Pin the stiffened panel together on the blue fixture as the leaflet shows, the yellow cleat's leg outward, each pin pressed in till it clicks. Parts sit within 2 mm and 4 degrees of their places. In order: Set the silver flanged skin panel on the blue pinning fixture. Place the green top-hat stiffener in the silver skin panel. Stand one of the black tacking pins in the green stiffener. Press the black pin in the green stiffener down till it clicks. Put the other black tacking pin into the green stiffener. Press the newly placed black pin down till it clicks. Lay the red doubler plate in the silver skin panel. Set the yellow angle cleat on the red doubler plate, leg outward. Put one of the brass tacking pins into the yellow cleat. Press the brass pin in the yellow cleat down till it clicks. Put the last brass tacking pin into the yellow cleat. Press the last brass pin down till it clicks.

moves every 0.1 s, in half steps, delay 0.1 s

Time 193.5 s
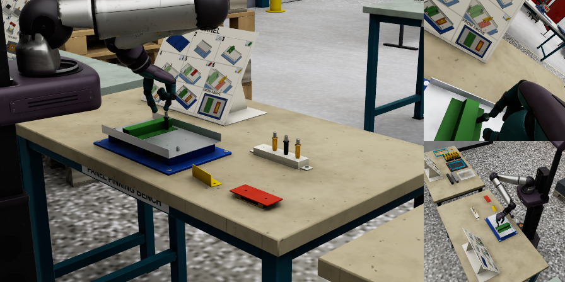C519 R460637720500600500588500548009t515530624i515564625m507544574r490540566l479539559e494557643

hold
R498502499
R498506499
R498510499
R501512498
R501514498
R501516498i499502501
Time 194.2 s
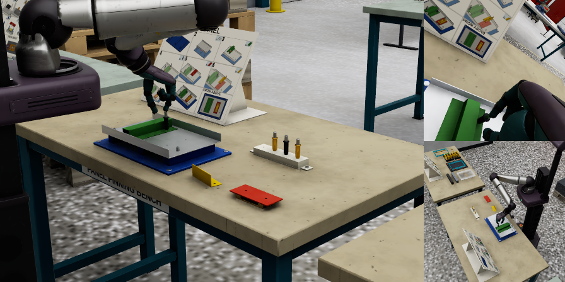C519 R460637721500600501588499548008t515530624i516562624m507544574r490540566l479539559e494558643

R499518497i499504502
Ri499505502
Ri498507503
Ri498508503
Ri498509503
R497518497i498510502
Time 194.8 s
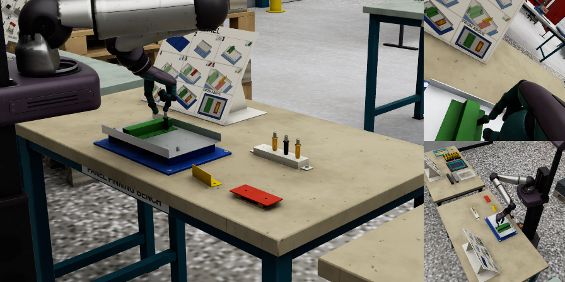C519 R461638721501600502588498548007t515530624i516559625m507544574r490540566l479539559e494558643

Ri498511502
R499512497i498512502
R497500497e502502494
R497484497i498512502e501494492
R499462497i498511502e501482487
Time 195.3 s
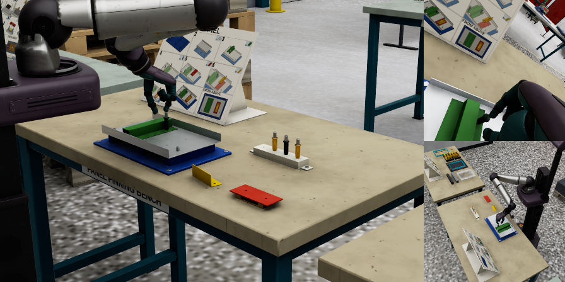C519 R460637721501600501588499548009t515530624i515563625m507544574r490540566l479539559e494558643

R501450498i500502500
R499452497i501494499
R497466497i501493499
Ri500495499
R498492499
